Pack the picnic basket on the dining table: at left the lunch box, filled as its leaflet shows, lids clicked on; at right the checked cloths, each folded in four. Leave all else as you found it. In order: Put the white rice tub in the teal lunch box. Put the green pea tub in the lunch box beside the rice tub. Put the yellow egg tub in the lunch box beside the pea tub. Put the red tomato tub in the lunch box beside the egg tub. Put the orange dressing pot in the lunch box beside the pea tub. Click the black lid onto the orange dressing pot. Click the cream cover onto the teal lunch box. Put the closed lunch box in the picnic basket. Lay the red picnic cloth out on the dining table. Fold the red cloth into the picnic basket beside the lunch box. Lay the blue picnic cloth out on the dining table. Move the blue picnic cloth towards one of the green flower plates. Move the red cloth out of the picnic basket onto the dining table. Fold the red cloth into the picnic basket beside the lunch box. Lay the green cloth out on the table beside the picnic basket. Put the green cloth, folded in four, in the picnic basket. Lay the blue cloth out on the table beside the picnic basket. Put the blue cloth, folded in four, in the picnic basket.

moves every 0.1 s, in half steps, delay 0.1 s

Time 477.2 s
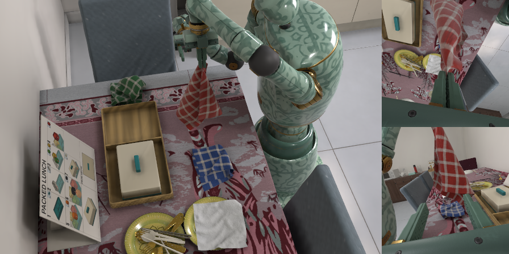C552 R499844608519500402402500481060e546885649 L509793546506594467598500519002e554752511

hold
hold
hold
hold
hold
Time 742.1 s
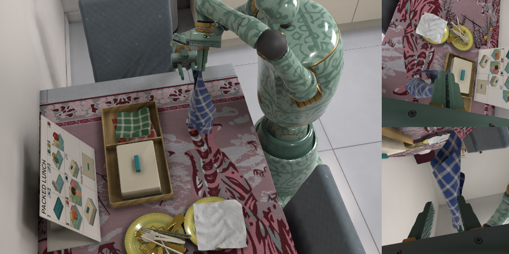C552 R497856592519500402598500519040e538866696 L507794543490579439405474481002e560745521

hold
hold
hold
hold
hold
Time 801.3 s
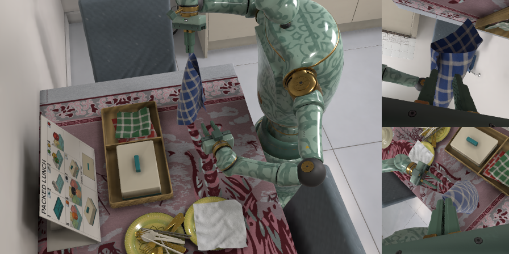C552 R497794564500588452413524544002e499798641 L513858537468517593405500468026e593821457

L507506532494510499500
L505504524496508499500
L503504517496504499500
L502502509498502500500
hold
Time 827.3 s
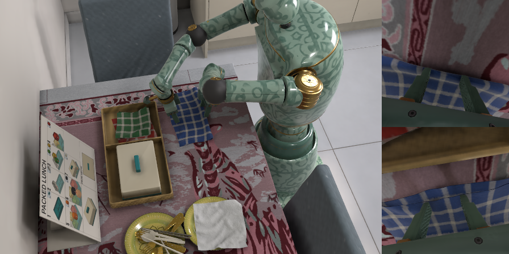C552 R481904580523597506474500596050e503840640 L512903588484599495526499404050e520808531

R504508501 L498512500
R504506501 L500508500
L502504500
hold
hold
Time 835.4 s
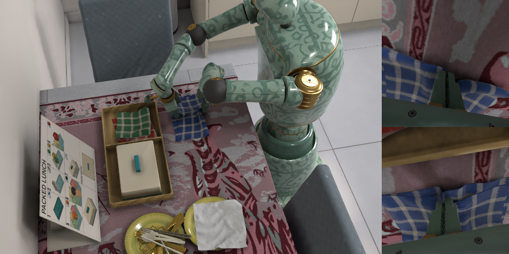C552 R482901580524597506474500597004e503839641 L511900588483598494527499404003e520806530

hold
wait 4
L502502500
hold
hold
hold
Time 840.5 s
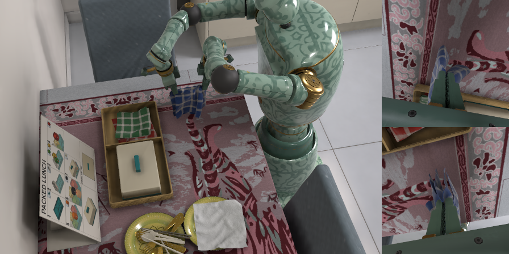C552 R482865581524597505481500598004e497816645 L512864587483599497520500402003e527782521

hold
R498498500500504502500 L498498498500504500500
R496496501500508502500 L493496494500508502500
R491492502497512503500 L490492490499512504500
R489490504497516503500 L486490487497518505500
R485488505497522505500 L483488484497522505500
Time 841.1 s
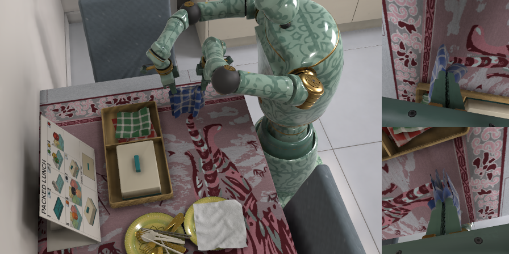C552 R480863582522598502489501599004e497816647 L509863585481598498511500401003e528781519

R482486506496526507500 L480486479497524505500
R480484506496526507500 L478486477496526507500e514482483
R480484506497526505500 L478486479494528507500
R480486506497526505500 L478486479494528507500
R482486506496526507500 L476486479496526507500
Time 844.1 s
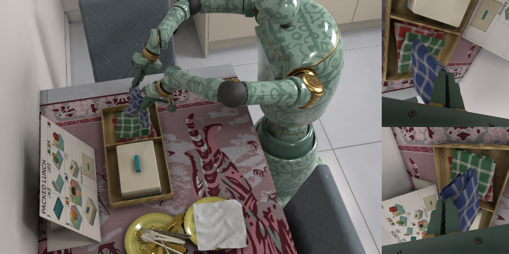C552 R439855581449578464575561527003e498821666 L447855554436576504426439474003e531783506

R444502492488510518500 L436500484488508516500
R447502491490508516500 L436502484490508516500e482540508
R447502491491508514500 L438502485491506514500e482544508
R449502489493506515500 L442504486493504515500e483538515
R451502492493506513500 L446504486493504513500
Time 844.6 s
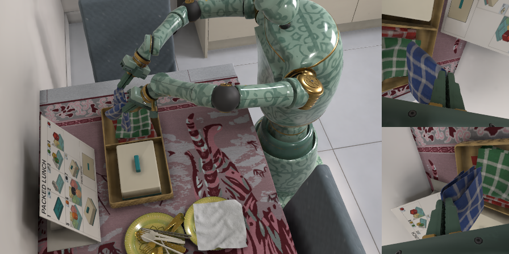C552 R424856578436567462567573516003e498825660 L430857550426568503433428484003e526792510

R455506492496504511500 L451504488496502511500
R455508492496502511500 L453506488496502511500
R455508490498500510500 L455508489496500509500
R458506493498500510500 L459508491498500508500
R464504494498502508500 L465506493500500508500
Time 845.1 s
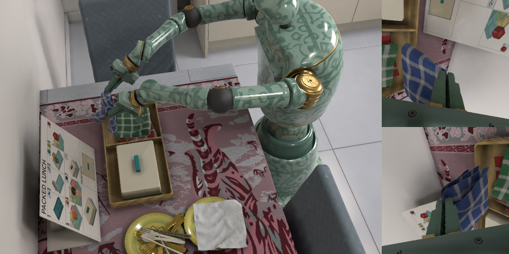C552 R412858576430560461561579512003e498827652 L418859548421561502439422488003e523801516

R470504496499502506500 L471504494500498508500
R476502497499500506500 L477502493499498506500
R484502499 L484502497
hold
hold
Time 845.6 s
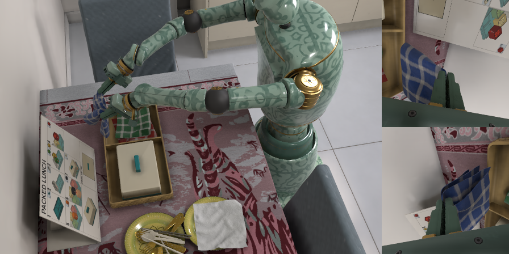C552 R406860575428557460558581511003e498827647 L412860547419558502442419489003e521807520

R500496502
hold
hold
R502498500 L500498498
hold
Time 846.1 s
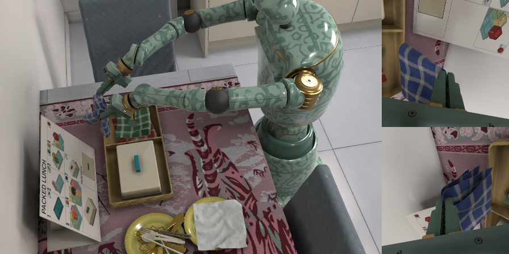C552 R406859575428557460558581511003e498827647 L412860547419558502442419488003e521807520

hold
hold
hold
hold
hold
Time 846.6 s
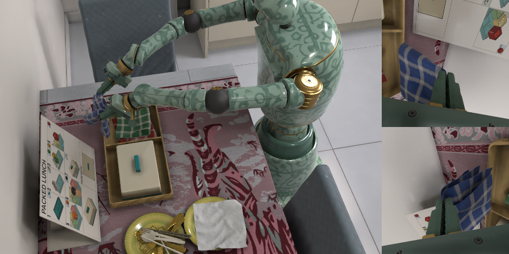C552 R406859575428557460558581511003e498827647 L412860547419558502442419488003e521807520

hold
hold
hold
hold
hold
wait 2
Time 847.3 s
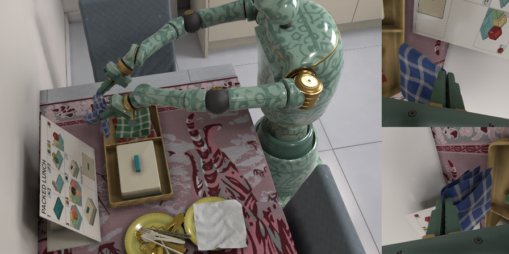C552 R406859575428557460558581511003e498827647 L412860547419558502442419488003e521807520

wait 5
R494498501499500504500 L494498499499500504500
R486500499 L486500499
R478504499501502506500 L476502499499500506500
R472504498500502508500 L468500497498500508500
R472506498498500508500 L470504498498500510500
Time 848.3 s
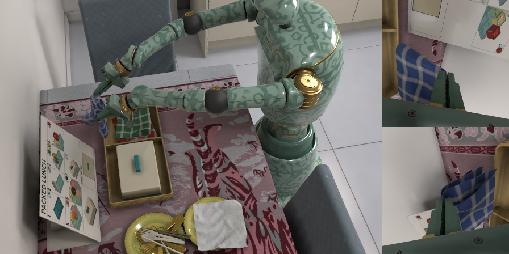C552 R401860575426554461555583511003e499827642 L407860546417555501445417489003e520812525

R478508499499500506500 L476508497
R487514501499502506500 L486514499499500506500
R496518501 L496518499
R503522503 L504520501
R512524502500500498500 L510522502498500500500
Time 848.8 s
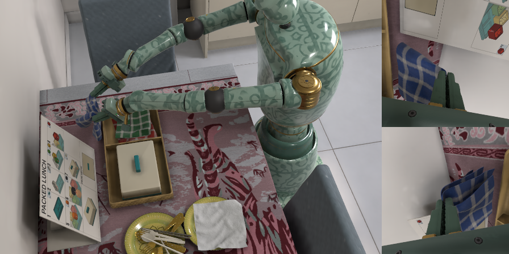C552 R398865575424551460552585510003e500828637 L404865546415552501448415489003e520820531

R520522504501500496500 L518520504499500496500
R523518507501500496500 L525518505501500494500
R527516506501500494500e497506534 L530516504
R529516506501500494500 L532518505501500494500e504486464
R531516509501500494500 L533518507502500492500
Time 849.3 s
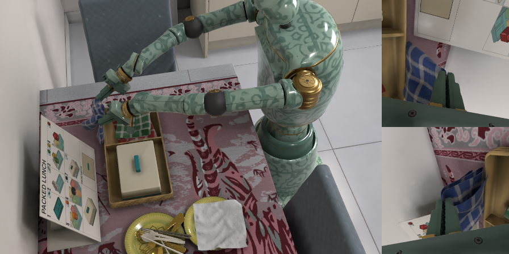C552 R405871576426555461556582511003e500831645 L411871548417556501444418489003e521816524

R535518509502500492500 L535518507502500492500
R537518508502500492500 L537516508502500492500
R537518508502500492500 L537516508502500492500
R537518508502500490500 L539520508502500492500
R537518508502500490500 L537518508502500492500
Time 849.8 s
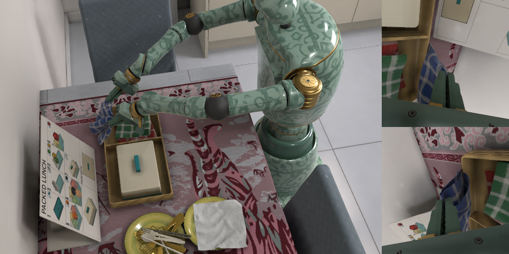C552 R414876578430560462561578512003e500835653 L419876549421561502439422488003e522813517

R531516507 L531514507502500492500
R523510505501498496500 L523510505501500494500
L514504503
R506500501500500498500
hold
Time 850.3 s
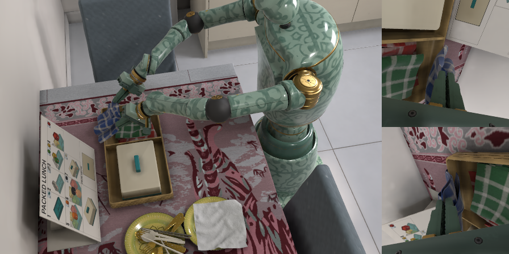C552 R419878579432563462564576513003e501837657 L425878550423564503436424487003e523811514

hold
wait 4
R508502502500500498500 L508504502498498498500
R516506503501500496500 L516508503499498496500
R523512505501498494500 L525512505497496493500
R529516506499498494500 L531514507495496493500
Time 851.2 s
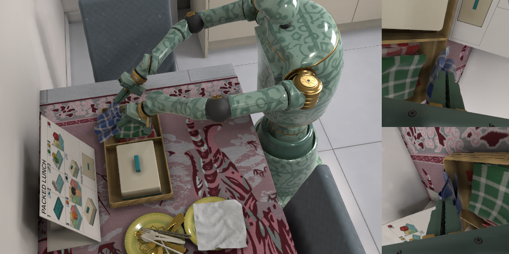C552 R421879579434565462565575513003e501837658 L426879551425566501435425487003e523811514

R533518507500498492500 L533516507496494491500
R533516507500498492500 L533516507498494491500
R533516507500498492500 L533518509498496491500
R531516507500498492500 L533518507496496491500
R529516506500498492500 L531518507496496491500
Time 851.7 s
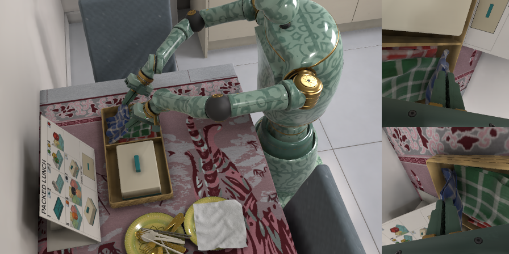C552 R430884581439569460570570514003e502840664 L435884553430571496430430486003e523809514

R529516506500496492500 L529516506498496491500
R529518506499496494500 L529516506498496491500
R529518506499498494500 L529516508497496493500
R529516506500498492500 L529516508499498494500
R527514506500498492500 L529516506500498492500e499494504
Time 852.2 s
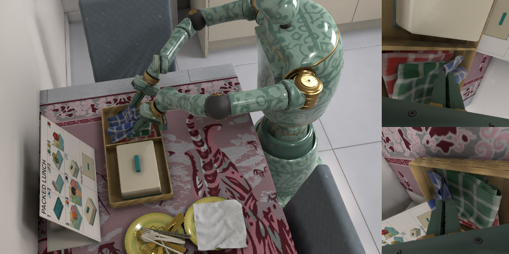C552 R438890583446573459575565515003e504842668 L444890554436576491425435485003e522809515

R527514506502500492500 L527514506500498492500
R525512505501500494500 L525512505502500492500
R522510505501500494500 L522510505501500494500
R516506503 L516506503501500496500
R508502502500500498500
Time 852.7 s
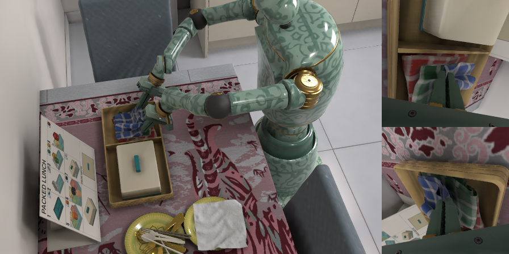C552 R443893584449576459578560516003e505843670 L449893555440579491422439484003e522808515

L502500500
hold
hold
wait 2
R504500501500500500506 L504498501500500500510
R504500501500500500512 L506500501500500500513
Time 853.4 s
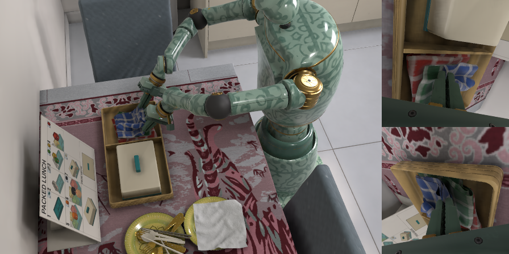C552 R444893584450576459578560516005e505843670 L450893555440580492422440484004e522808515

R506500501 L506500501
R508500502 L508500502
R512498502 L512496502
R514492503500500498504 L514492503502502498503
R516486503 L516486503
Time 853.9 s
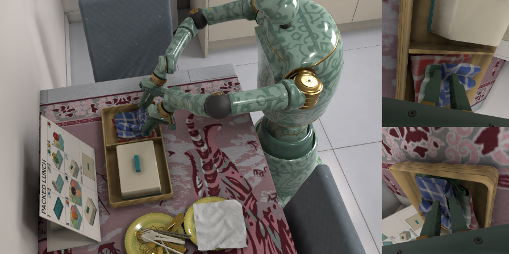C552 R446893584450576459578560516019e505843672 L452893556440580492422440484019e523807514

R518482502501500496500 L518482504505502497500
R520478504503500495500 L520476504505502495500
R523472505503502495503 L523472505505504495504
R529466506506502493500e492474509 L529468506508504493500
R536462506506502491500e490468508 L535462509510504492500
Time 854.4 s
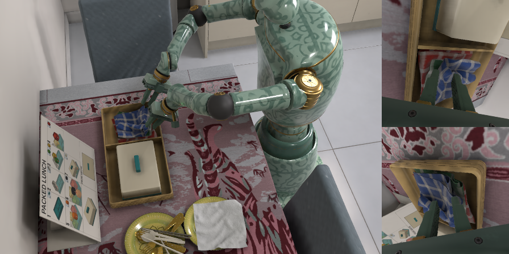C552 R451887585453579461581556516022e504839674 L457887557443582497419444484023e525801509

R540458506506502489500 L541456509510506490500
R543456509507502487500 L543456509510506490500
R537462508506502489500 L535462509510504492500
R527472506506502493500 L525472507508504493500
R514486503 L514486503
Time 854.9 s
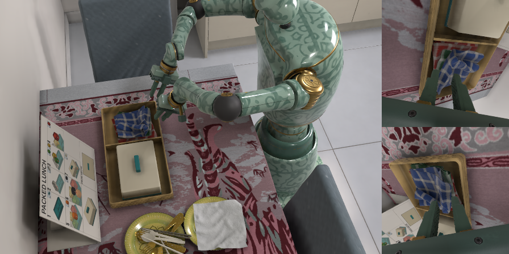C552 R461877587459585466586548517022e502832676 L467877559450586507414452483023e530794501

hold
hold
hold
R499492512498498498500 L486498499498496500496
R499484526 L468498497494492501492
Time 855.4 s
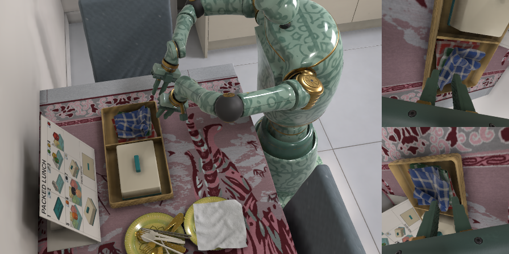C552 R462875588461586467587547517022e503831677 L467876559451587507414453482019e529794502

R495474542496498499500 L445500499487486501500
R493468552494496499500 L431500496483482503496
R493468554494496499500 L427500497485484503500
R494470550494496499500 L429502497487488503500
R493472542494496499500 L431506496489492504500
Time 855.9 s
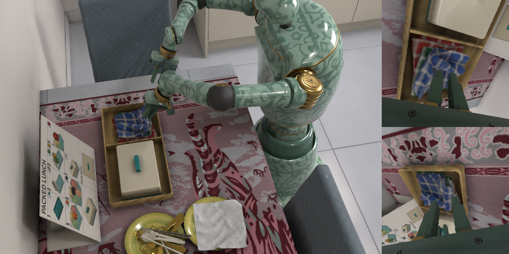C552 R460868601462584462587547518022e507827689 L449876559450586490417449477011e523798517

R493474535494498499500 L433510496493498505496
R492476529494498499500 L433514496494502507500
R490478527496498499500 L435514497496504507495
R491480525496498499500 L437514499499506506500
R493480523496498499500 L439516499499508506500
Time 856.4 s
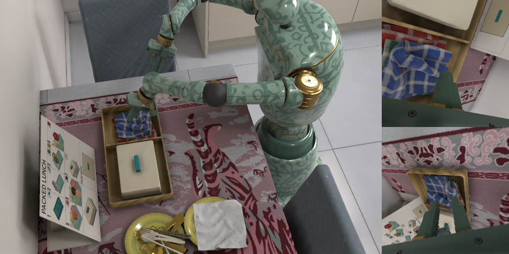C552 R458862609464583457587547517022e511825696 L431880558447584487419445480000e520810530

R495484522496498499500 L449514499
R497486516496498499500 L464508498499504504500
R498492508 L480504498
hold
hold
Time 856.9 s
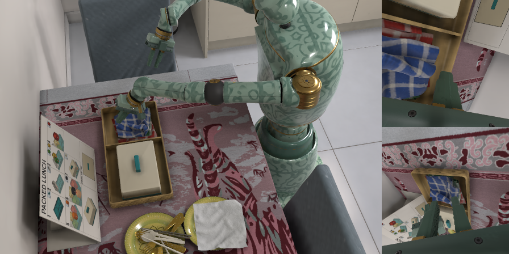C552 R457859612465582455587546517022e513824699 L423882559445582489419443483000e521820542

hold
R502500500 L502500500
R500512500e498518500 L500512500e495508493
R500532500e494544499 L500532500e488520481
R500546500e492562498 L500546500500500498500e482528470
